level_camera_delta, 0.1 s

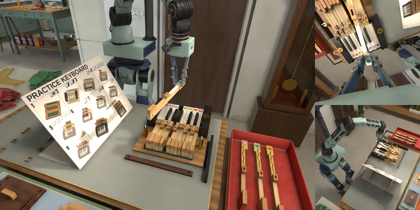R 94 369 780, 5 100 8, -88 0 47, 21. Base. Camera 579, 0 54 84, 100 0 0

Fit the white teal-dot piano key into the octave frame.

R510552501499486500488
